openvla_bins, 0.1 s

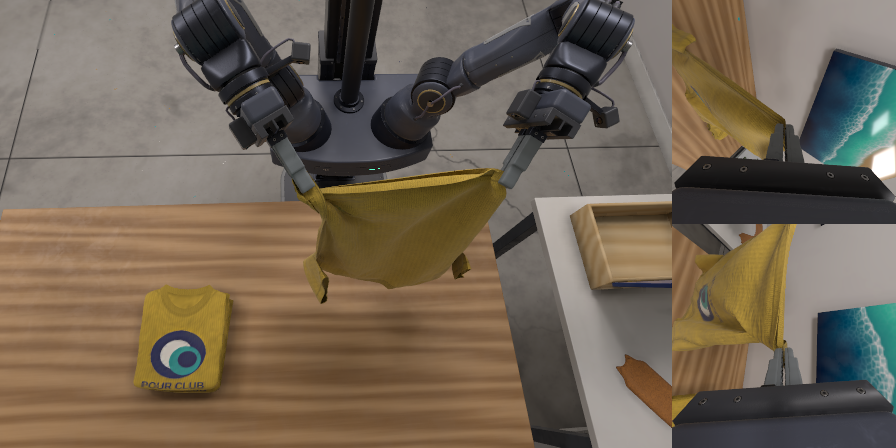R -44 -57 565, 51 84 20, 23 9 -97, 3. L 241 -65 588, -48 87 12, 9 18 -98, 3. Base. Camera 1892, 6 -37 -93

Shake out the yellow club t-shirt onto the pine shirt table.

128 128 128 131 135 129 10 128 128 128 128 128 128 0 128 128 128
